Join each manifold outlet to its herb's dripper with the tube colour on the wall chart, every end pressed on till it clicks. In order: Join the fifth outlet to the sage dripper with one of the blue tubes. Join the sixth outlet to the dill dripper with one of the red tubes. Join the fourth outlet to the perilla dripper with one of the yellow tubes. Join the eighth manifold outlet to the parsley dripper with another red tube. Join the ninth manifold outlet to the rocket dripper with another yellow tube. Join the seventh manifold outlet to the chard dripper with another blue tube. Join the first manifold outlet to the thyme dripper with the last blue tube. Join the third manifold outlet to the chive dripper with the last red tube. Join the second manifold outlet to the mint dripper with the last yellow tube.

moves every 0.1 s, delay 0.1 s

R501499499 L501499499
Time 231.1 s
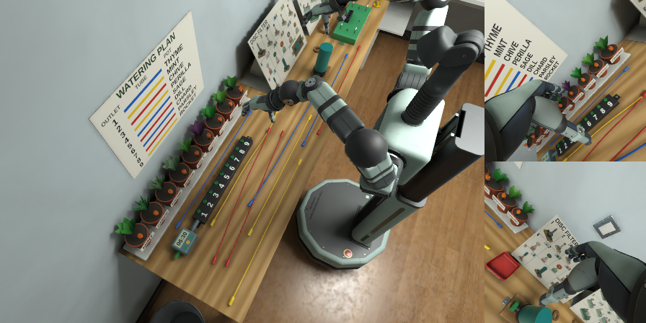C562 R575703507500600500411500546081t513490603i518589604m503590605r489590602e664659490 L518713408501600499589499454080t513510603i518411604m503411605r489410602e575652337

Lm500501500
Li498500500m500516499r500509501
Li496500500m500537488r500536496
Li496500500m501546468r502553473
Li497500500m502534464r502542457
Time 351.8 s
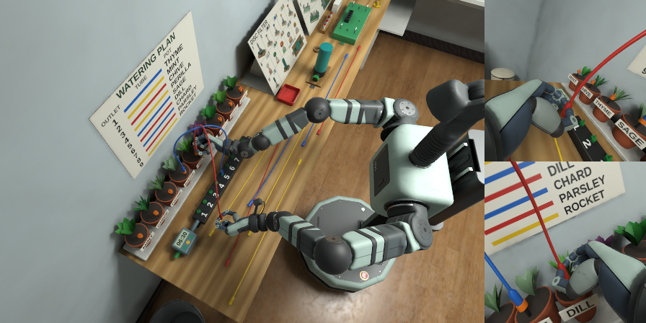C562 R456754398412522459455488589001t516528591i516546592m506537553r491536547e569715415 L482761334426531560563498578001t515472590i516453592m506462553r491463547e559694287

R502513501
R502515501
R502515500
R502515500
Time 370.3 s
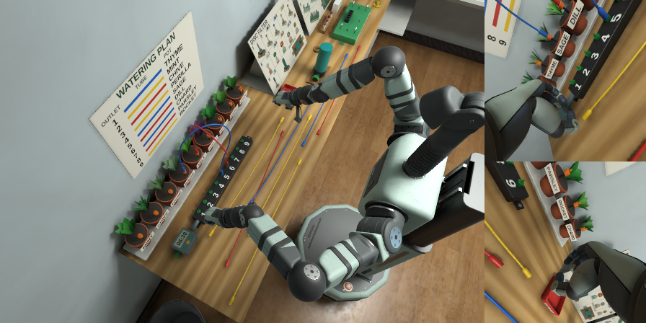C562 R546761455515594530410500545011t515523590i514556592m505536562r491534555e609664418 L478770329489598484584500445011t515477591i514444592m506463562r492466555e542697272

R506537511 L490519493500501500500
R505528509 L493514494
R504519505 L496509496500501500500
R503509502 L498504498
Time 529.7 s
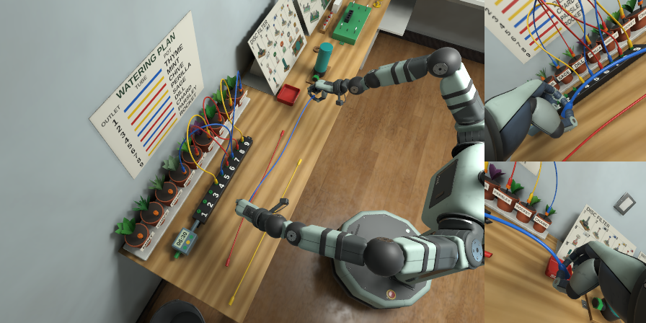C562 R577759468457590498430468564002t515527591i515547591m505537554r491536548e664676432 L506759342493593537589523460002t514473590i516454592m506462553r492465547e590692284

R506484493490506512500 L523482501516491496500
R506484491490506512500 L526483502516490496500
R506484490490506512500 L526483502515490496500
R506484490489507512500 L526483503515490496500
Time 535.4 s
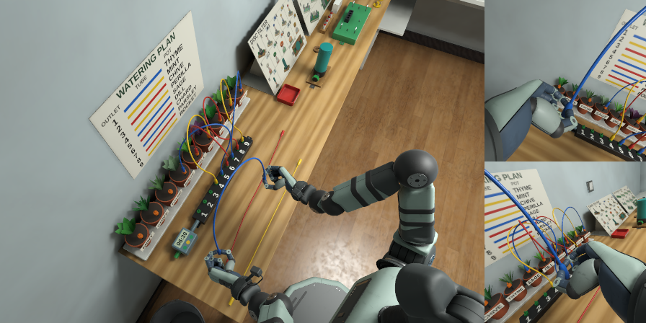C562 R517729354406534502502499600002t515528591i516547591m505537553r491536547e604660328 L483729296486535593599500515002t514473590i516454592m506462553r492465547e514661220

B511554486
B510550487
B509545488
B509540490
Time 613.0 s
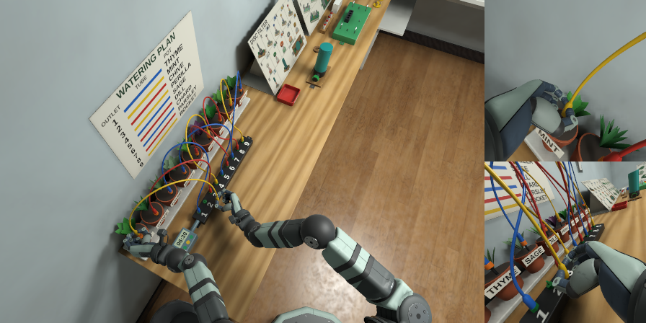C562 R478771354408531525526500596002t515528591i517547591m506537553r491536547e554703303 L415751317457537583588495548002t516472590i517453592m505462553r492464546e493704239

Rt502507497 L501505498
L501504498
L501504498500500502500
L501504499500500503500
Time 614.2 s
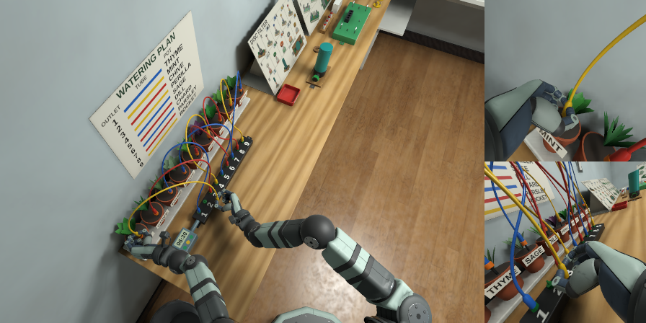C562 R478772354408531525526500596002t516528591i517547591m506537553r491536547e554703303 L414754317456535583588498548001t517471590i516453591m505462553r492464546e493707240

hold
Lt501483491i504517488r500500501
L503504500497500503500t501480488i505519484
L504506500494500507500i505520484
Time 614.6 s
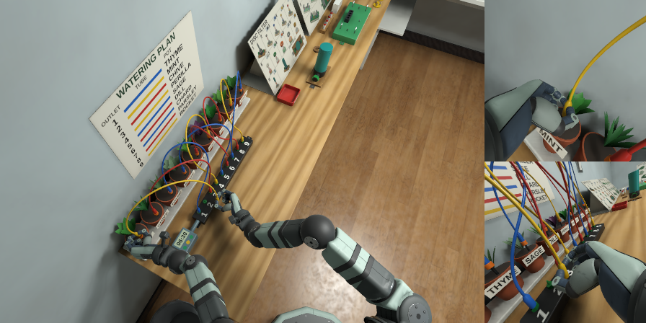C562 R478771354408531525526500596002t516528591i517547591m506537553r491536547e554703303 L414754317455535582588499548000t518471590i515453592m505462553r492464547e493707240

L504509500493500508500
L504511500494500506500
L504513499
L503515499498501500500
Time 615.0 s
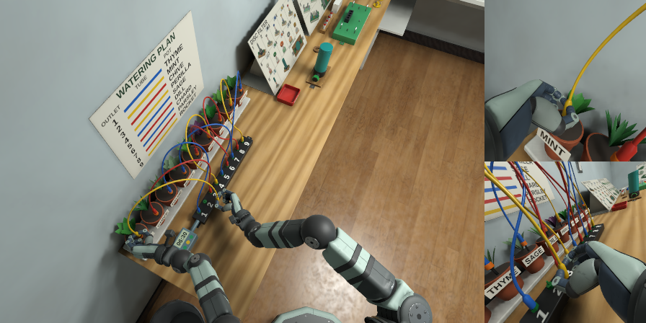C562 R478771354408531525526500596002t516528591i517547591m506537553r491536547e554703303 L414755317451536580587512548000t519470590i516453592m505462553r492464547e495711242

L503516499
L503516499
L503513500
hold
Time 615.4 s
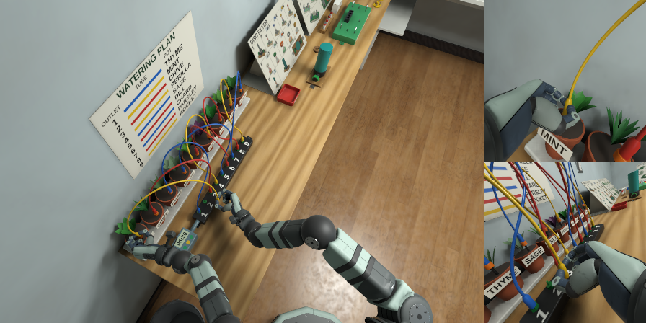C562 R478771354408531525526500596002t516528591i517547591m506537553r491536547e554703303 L414756317451535580587513547000t520469590i516453591m505462553r492464547e495713242

hold
L503510499t497482489i505521483
L502506499
L502503499
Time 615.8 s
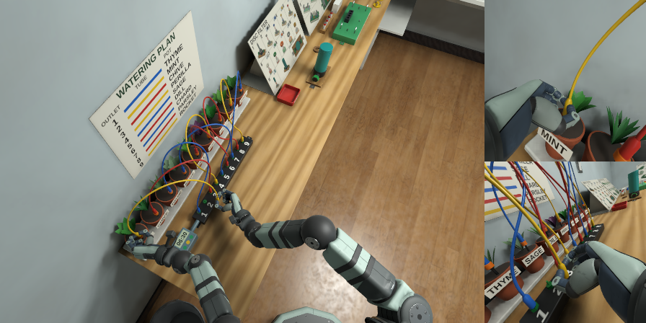C562 R478771354408531525526500596002t516528591i517547591m506537553r491536547e554703303 L414756317452536580587513547000t520469590i516453591m505462553r492464547e495713242

L501500499
L501498499
L501497498
hold
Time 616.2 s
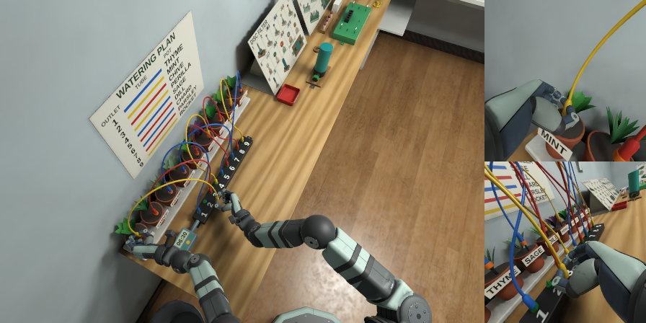C562 R478772354408531525526500596002t516528591i517547591m506537553r491536547e554703303 L414756317452537580587512547000t519470590i515453591m505462553r492464547e495711242

Lt497485491i504518486r500500499
Lt496489495i503514490m500499499r500499499
Lt495493497i502512492
hold
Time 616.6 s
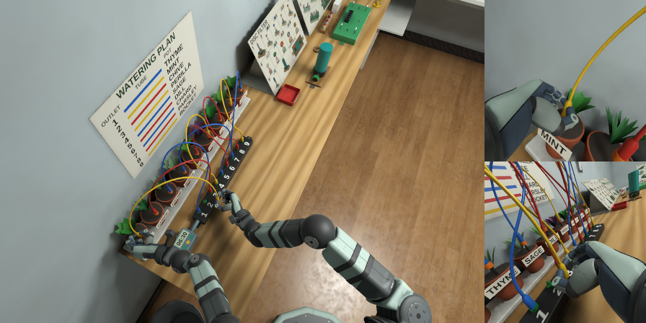C562 R478771354408531525526500596002t516528591i517547591m506537553r491536547e554703303 L415756317452537580587512547001t517471590i516453592m505462552r492463546e495711242

Lt498490495i502512491
Lt500485492i502514489m500501501r500501500
L500499498t500483491i502515488
Lt501481490i504517486
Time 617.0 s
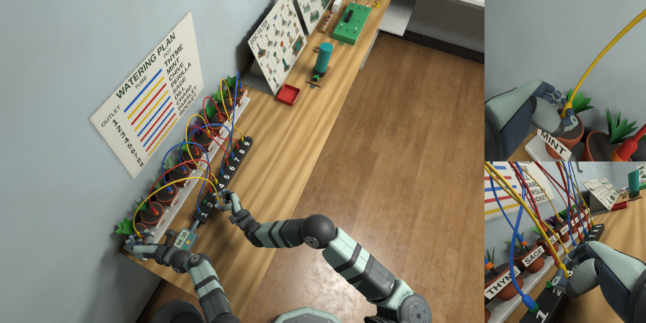C562 R478771355408531525526500596002t516528591i517547591m506537553r491536547e554703303 L415755317452537580587512547001t515472590i516454591m505462552r492464546e495710242

Lt501479488i504519484
Lt502478487i505520483
Lt501478487
hold
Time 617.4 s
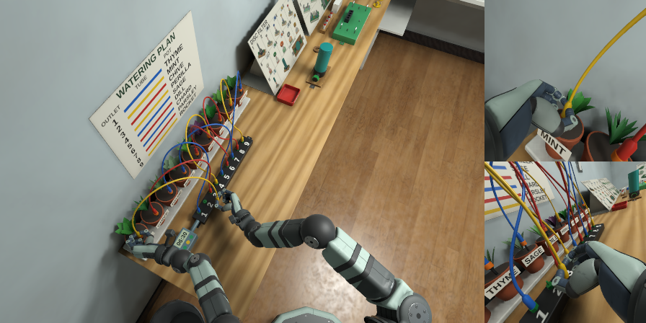C562 R478772355408531525526500596002t516528591i517547591m506537553r491536547e554703303 L415755317452537580587512547001t515472590i516454591m505462553r492464546e495710242

hold
L500499497
L500498497
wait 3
L501499498t500488494i502511492
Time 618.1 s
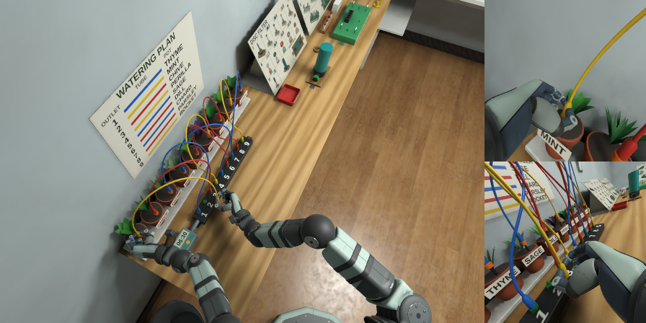C562 R478772355408531525526500596002t516528591i517547591m506537553r491536547e554703303 L415755317452537580588512547001t515472591i516454592m505462553r492464546e495710242

Lt500500499i500501500
Lt500501500i499500500
L501499497i499499500
L504498492t499500500
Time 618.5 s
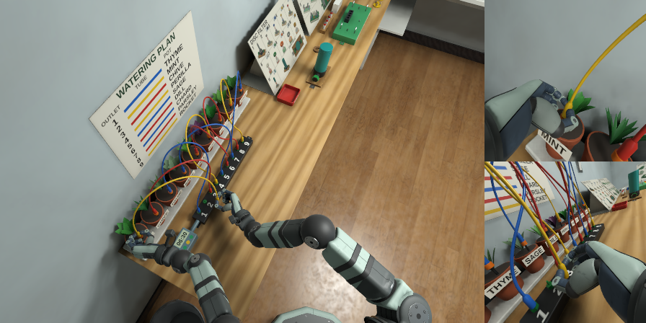C562 R478771354408531525526500596002t516528591i517547591m506537553r491536547e554703303 L415755317452537580587512547004t515474591i515453592m505462553r492464546e495710242

L508496486t500500499i500499499
L512493479t500504499i500495499e503475494
L515489474t499505500i499492500m500501504r500501504e504469491
L517481470500500499500t499503500m500500505r500502506e505463488
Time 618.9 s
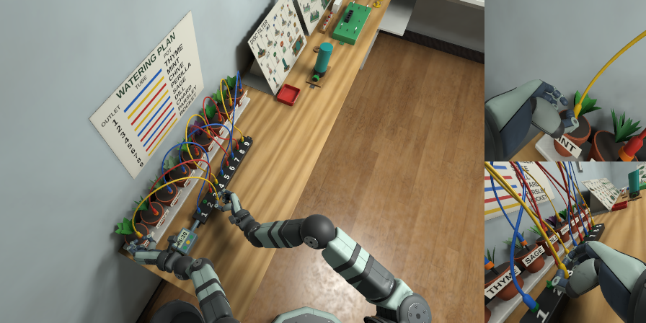C562 R478772354408531525526500596002t516528591i517547591m506537553r491536547e554703303 L418754310452537580587512547007t515476590i515449591m505462553r492464546e495703240

L517474469m500500505r500502507
L517472471t500499500m500500505
L515474474m500500504r500500503
L511480481m500500503
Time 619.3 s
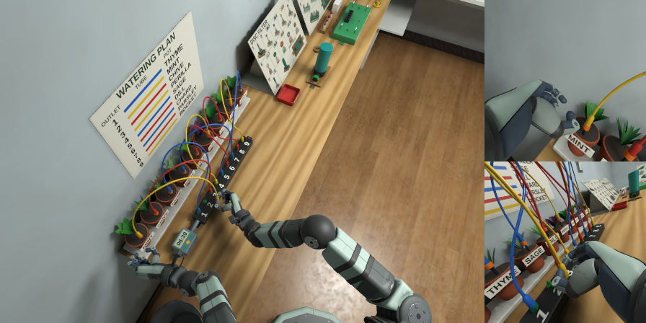C562 R478771354408531525526500596002t516528591i517547591m506537553r491536547e554703303 L425743298452537580587511547011t514477590i514444592m505463560r492466554e498686234

L508486487r500500501
L504493492
Lm500500501
hold
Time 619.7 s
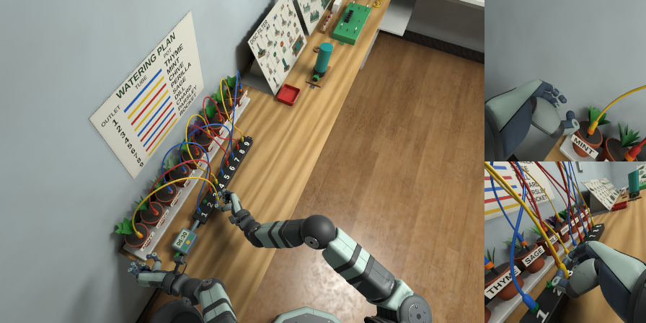C562 R478771354408531525526500596002t516528591i517547591m506537553r491536547e554703303 L427739293452538579587511547011t514477590i514444592m505463562r492466555e500678229

hold
R497499500501501499500
R492500501
R485502501501500498500
R481502502501500498500
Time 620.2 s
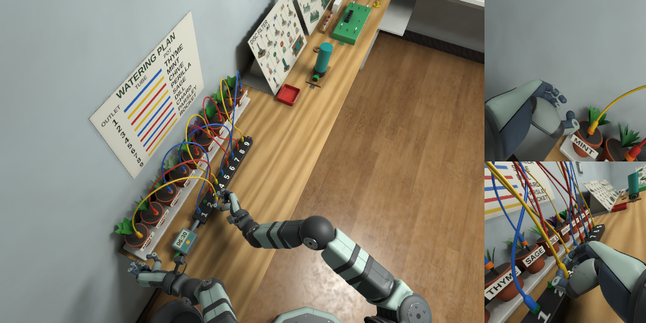C562 R476772355409532526527499596002t516528591i517547591m506537553r491536547e553705302 L427739294452538579587511547011t514477590i514444592m505463562r492466555e500678229

R480502503502500498500
R481502502502500498500
R485501502501500498500 L501498499
R489500501
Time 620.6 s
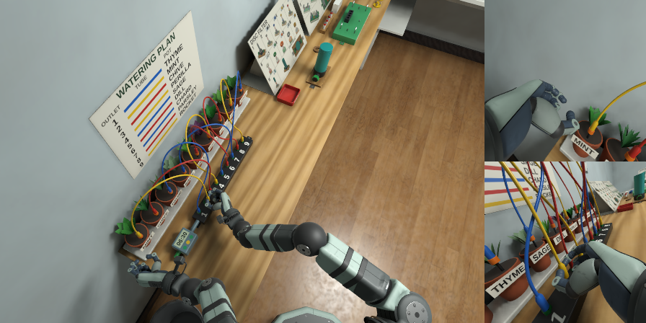C562 R468773356410534527527496596002t517528591i517547591m506537553r491536547e549711299 L427739294452538579587511547011t514477590i514444592m505463562r492466555e500678229

hold
R499499499
hold
R501499499
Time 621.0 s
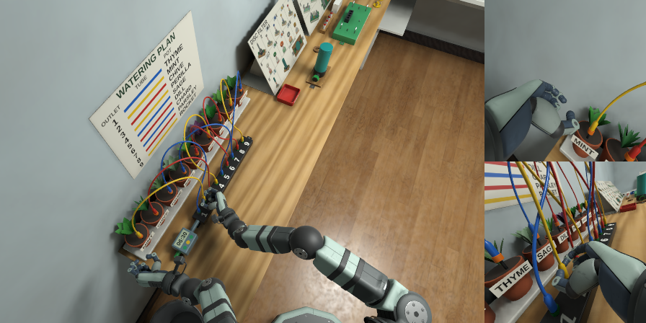C562 R465773357410535527527496596002t517528591i517547591m506537553r491536547e548713298 L427739294452538579587511547011t514477590i514444592m505463562r492466555e501678229

hold
hold
hold
hold
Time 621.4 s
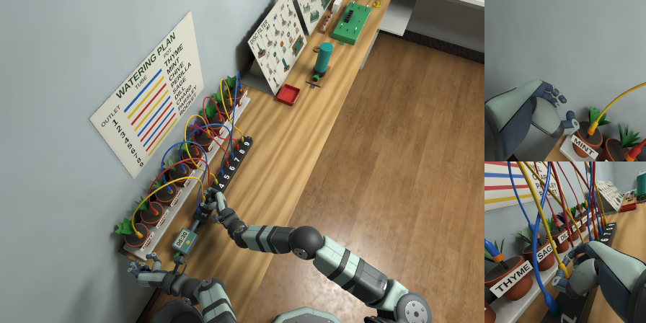C562 R465773357410535527527496596002t517528591i517547591m506537553r491536547e548713298 L427739294452538579587511547011t514477590i514444592m505463562r492466555e501678229

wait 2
R502502500
R502504500
R502505499
R501504499
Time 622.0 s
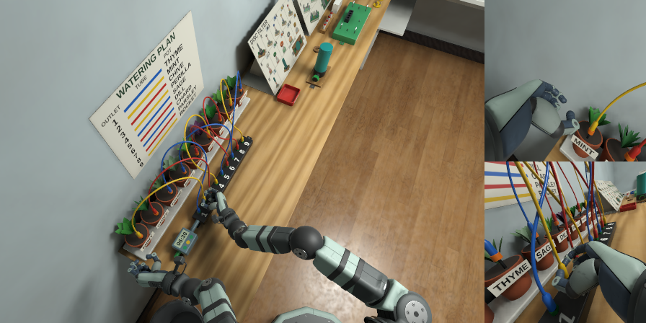C562 R465775357410535527527496596002t517528591i517547591m506537553r491536547e548714298 L427739294452538579587511547011t514477590i514444592m505463562r492466555e501678229

R501504499
R501504499501500499500
R501505499
R501505499t500509497i500491495
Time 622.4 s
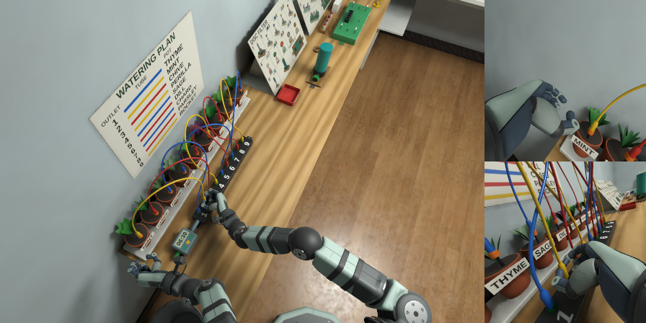C562 R465776357410535527527495596002t517528591i517547591m506537553r491536547e548716298 L427738293452538579587511547011t514477590i514444592m505463562r492466555e501678229

Rt500510496i500490494
Rt500512495i501489493
R500503499t500513494i502487492
Rt500514493i501486490
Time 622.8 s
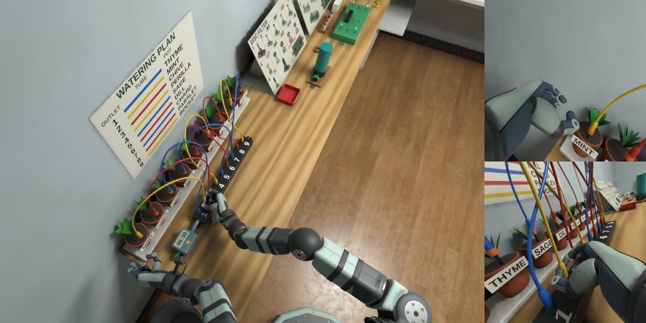C562 R465777357410535527527495596001t518528590i517547591m506537553r491536547e548717298 L427739293452538579587511547011t514477590i514444592m505463562r492466555e500678229

Rt500515492
hold
hold
hold
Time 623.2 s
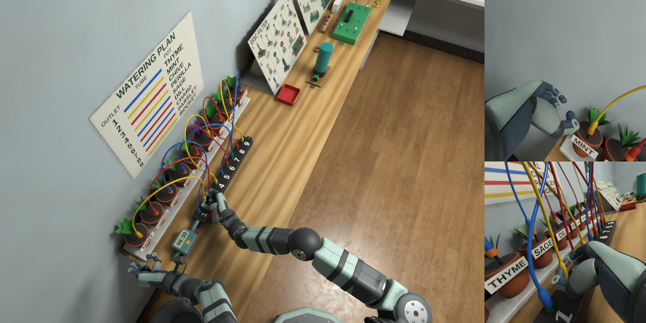C562 R465777357410535527527495596001t518529590i516547591m506537553r491536547e548717298 L427739294452538579587511547011t514477590i514444592m505463562r492466555e500678229

hold
R501502498503500499500
R501502497506500498500
R501502497508500498500
R501502497508500499500
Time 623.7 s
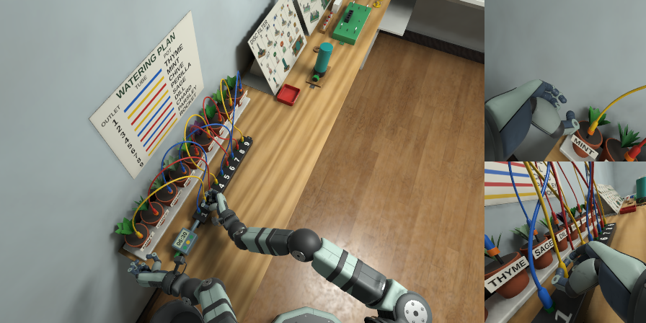C562 R465777357411535529527490596001t518529590i516547591m506537553r491536547e547718297 L427739294452538579587511547011t514477590i514444592m505463562r492466555e500678229

R501502497508500499500t499514493i503485490
R500502498507500499500
R500502498
R501502498
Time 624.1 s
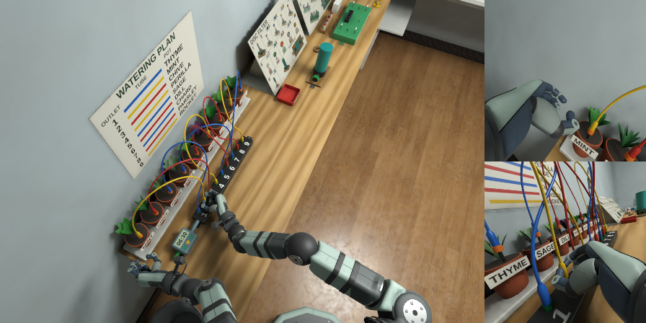C562 R465777357411532533527479594001t518529590i516547591m506537553r491536547e546721296 L427739293452538579587511547011t514477590i514444592m505463562r492466555e500678229

hold
hold
R501504498501500499500t499519488i504481485
R501506498503500499500t499520487i505481484
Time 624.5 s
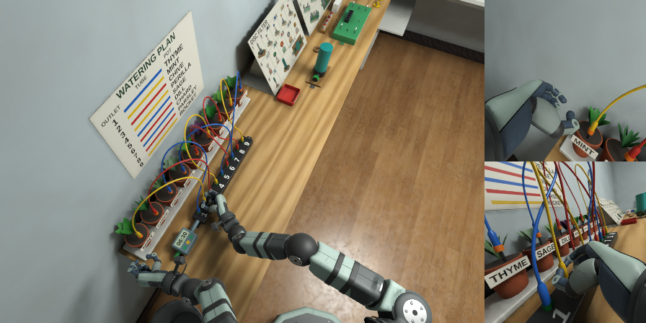C562 R465777357411532533527478594001t518529590i515547591m506537553r491536547e546721296 L427739294452538579587511547011t514477590i514444592m505463562r492466555e500678229

R501509498503500499500i505480484
R501512498502500498500
R501514498
R501516498
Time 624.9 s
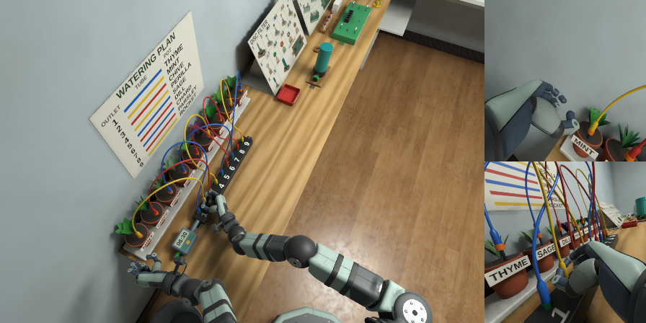C562 R465777357411531535527474593000t518529590i516547591m506537553r491536547e545724295 L427738293452537580587511547011t514477590i514444592m505463562r492466555e500678229

R501516498
R502515498t500520487i505481486
hold
hold
